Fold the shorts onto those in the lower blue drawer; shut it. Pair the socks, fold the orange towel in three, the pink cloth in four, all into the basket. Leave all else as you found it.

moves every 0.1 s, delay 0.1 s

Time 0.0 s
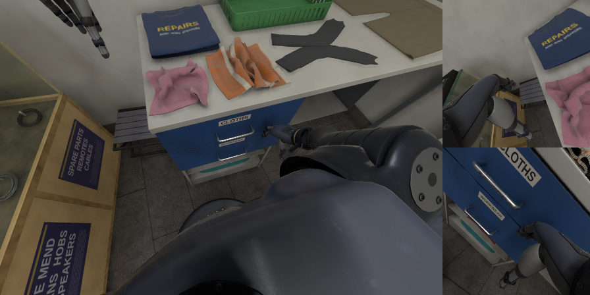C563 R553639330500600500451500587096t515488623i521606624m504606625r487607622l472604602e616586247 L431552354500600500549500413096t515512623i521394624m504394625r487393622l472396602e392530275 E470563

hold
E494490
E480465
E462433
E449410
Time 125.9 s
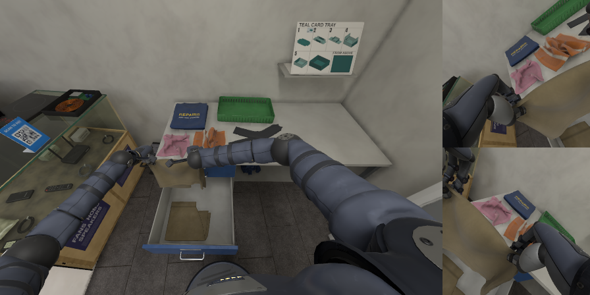C549 R466659375493599513477486596002t519533624i522551626m504549624r488547621l473549610e550585329 L417659375504599514498514401003t520468624i522449626m507451626r487453622l472451609e396604268 E486549

R501499500
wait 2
R500501499 L501501500
R500505499e499505500 L500505500e498504500
R500510499e500510500 L500510499e498509500
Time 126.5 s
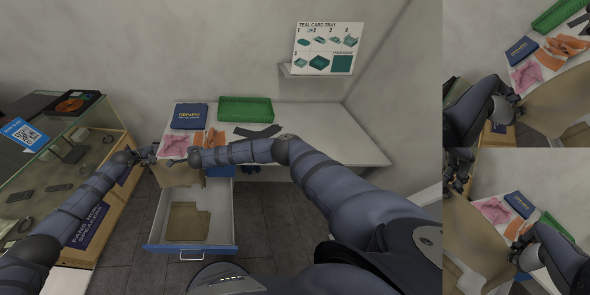C549 R466660375493599513477486596002t519533624i522551626m504549624r488547621l473549610e549586329 L417660376504599514498514401003t520468624i522449626m507451626r487453622l472451609e396604268 E486549

R500513500e500514500 L500513500e498514500
R500516500e500517500 L500516500e499517500
R501520500e500520500 L500520500e500520499
R501524500e499522499 L500523500e501522500
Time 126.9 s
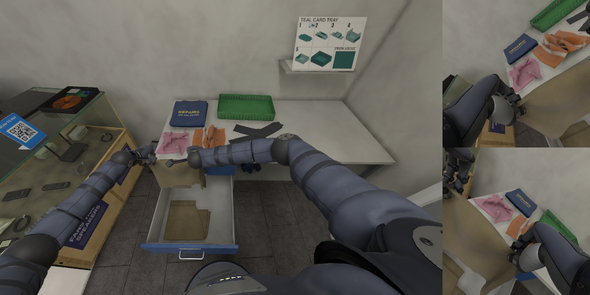C549 R467660375493599513477486596002t519533624i522551626m504549624r488547621l473549610e550584329 L417660376504599514498514401003t520468624i522449626m507451626r487453622l472451609e395602268 E486549

R500525500e499524499 L500525500e502523500
R500523499e499523499 L500523500e501522499
R500520499e500520500 L500520499e500520499
R500519499e500519500 L500518499e499519499
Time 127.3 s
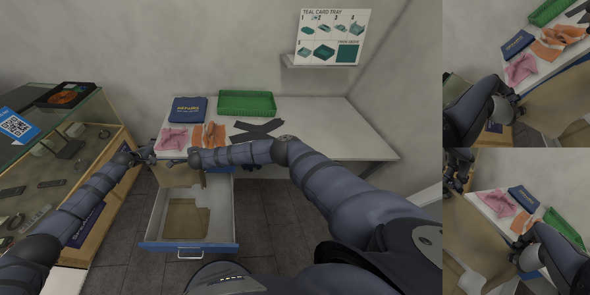C549 R467661374493599513477486596002t519533624i522551626m504549624r488547621l473549610e549585329 L417661375504599514498514401003t520468624i522449626m507451626r487453622l472451609e396603268 E486549

R500519499e500520500 L500519499e500520500
R500518499e500520500 L500518500e500520500
R500519500e500519500 L500519500e500520500
R501519500e500519500 L500519500e499520500
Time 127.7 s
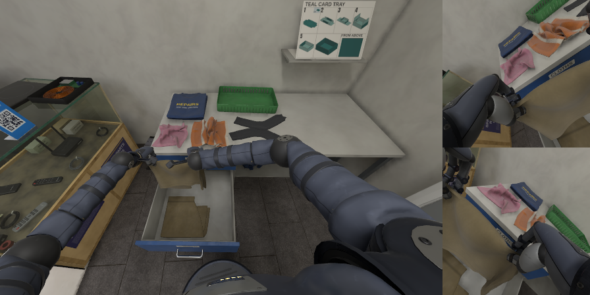C549 R466661374493599513477486596002t519533624i522551626m504549624r488547621l473549610e549586329 L417661375504599514498514401003t520468624i522449626m507451626r487453622l472451609e396604268 E486549

R500520500e500520500 L500520500e500520500
R500519500e500520500 L500519500e500520500
R500518499e500519500 L500518500e499520500
R501519499e500520500 L500519500e499520499
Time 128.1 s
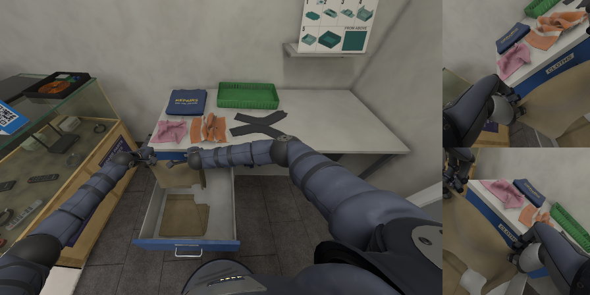C549 R466661374493599513477486596002t519533624i522551626m504549624r488547621l473549610e549586329 L417661376504599514498514401003t520468624i522449626m507451626r487453622l472451609e396604268 E486549

R501519500e500520500 L500519499e499520499
R500520500e500520500 L500520499e500521499
R500519500e500520500 L500519500e500521499
R500520499e500520500 L500519500e500520500
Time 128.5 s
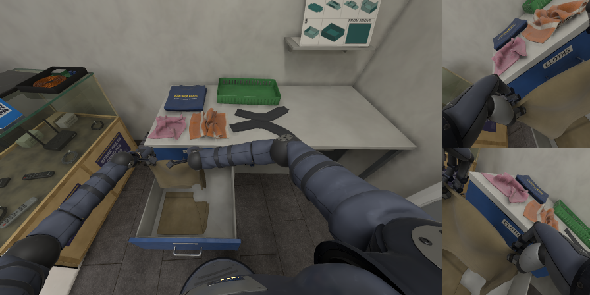C549 R466661375493599513477486596002t519533624i522551626m504549624r488547621l473549610e549585329 L417661376504599514498514401003t520468624i522449626m507451626r487453622l472451609e396603268 E486549

R500520500e500520500 L500519500e500520500
R500520500e500520500 L500520500e500520500
R500520499e500520500 L500520500e500520500
R500519499e500520500 L500519500e499520499
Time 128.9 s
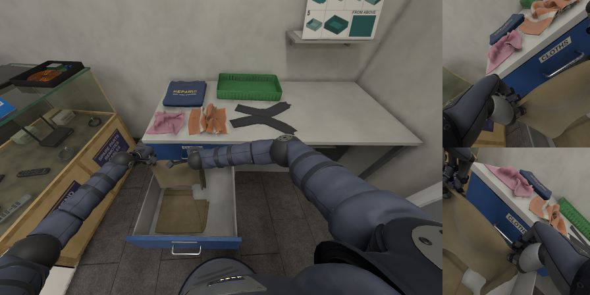C549 R466661375493599513477486596002t519533624i522551626m504549624r488547621l473549610e549586329 L417661376504599514498514401003t520468624i522449626m507451626r487453622l472451609e396604268 E486549

R500519500e500520500 L501519499e499521499
R501519500e500520500 L500519499e499521499
R501519500e500520500 L500520500e500521499
R500520500e500520500 L500520500e500521500
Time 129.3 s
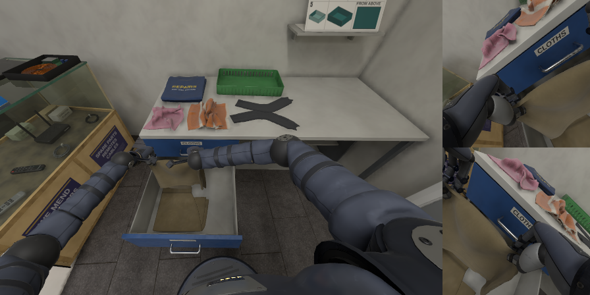C549 R466661375493599513477486596002t519533624i522551626m504549624r488547621l473549610e549585329 L417661376504599514498514401003t520468624i522449626m507451626r487453622l472451609e396603268 E486549

R500520500e500521500 L500520500e500521500
R500518499e501520501 L500518500e499520499
R501515499e501517502 L500514500e498519499
R501511500e501513501 L500510500e498514499
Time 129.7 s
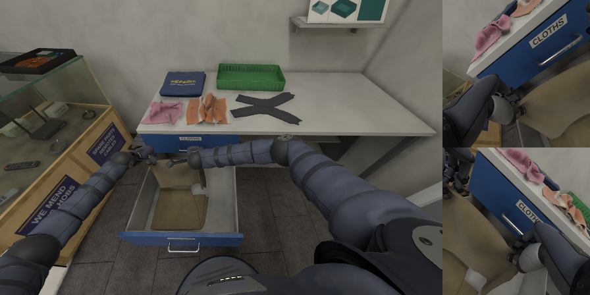C549 R467660374493599513477486596002t519533624i522551626m504549624r488547621l473549610e550585329 L417659376504599514498514401003t520468624i522449626m507451626r487453622l472451609e396603268 E486549

R500506500e500508500 L500506500e499508499
R500502500
hold
hold
hold
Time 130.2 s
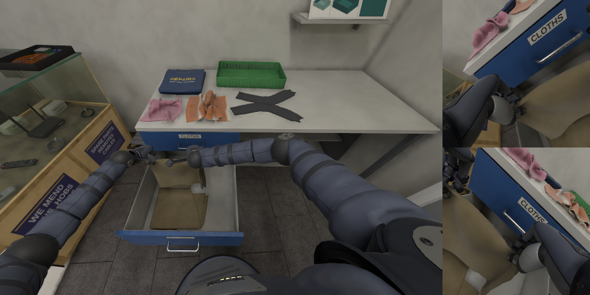C549 R466659375493599513477486596002t519534624i522551626m504549624r488547621l473549610e550585329 L417659376504599514498514401003t520468624i522449626m507451626r487453622l472451609e395603268 E486549

hold
hold
hold
hold
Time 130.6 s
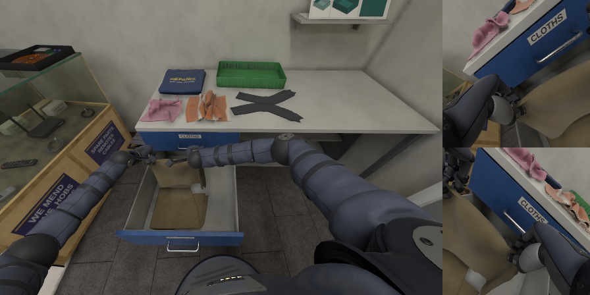C549 R466659375493599513477486596002t519534624i522551626m504549624r488547621l473549610e550585329 L417659376504599514498514401003t520468624i522449626m507451626r487453622l472451609e395603268 E486549

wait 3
R502502503500499499500 L502501503
R504504508 L504504508
R506507512 L507508513
R508511513 L509511514501501500500
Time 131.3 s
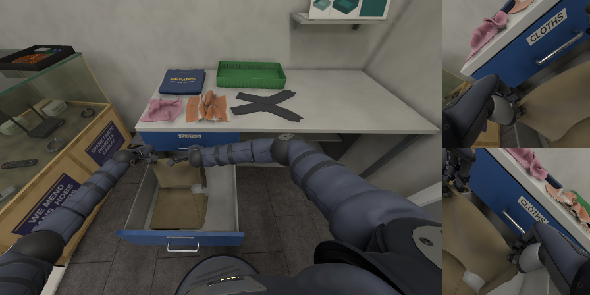C549 R468661378494599513476486596002t519534624i522551626m504549624r488547621l473549610e550586329 L419661379504599514498514401003t520468624i522449626m507451626r487453622l472451609e399604271 E486549

R510516507 L510515507
R511518499499500500500 L510518498500500500500
R510518491 L509519490499500500500
R508517485498500499500 L507518485498499501500
